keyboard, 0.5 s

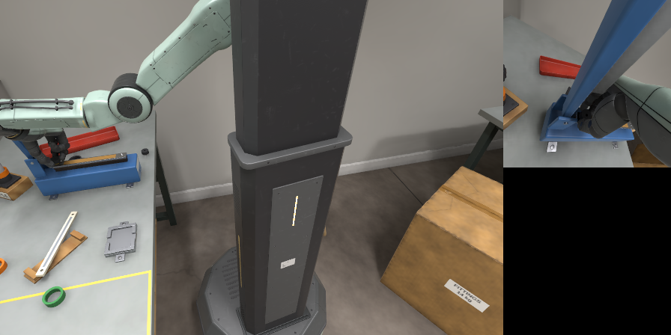R -632 589 743, 1 100 0, 17 0 98, 17, tips 20 38 149, 31 74 150, 8 74 150, -13 49 76. Base. Camera 1508, 0 65 76, 100 0 0

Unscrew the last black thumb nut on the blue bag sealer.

> a1 r2 w1 q34 x15 thumb 0 6 -2 index 0 -3 -1 middle 0 -3 -1 ring 0 1 -5
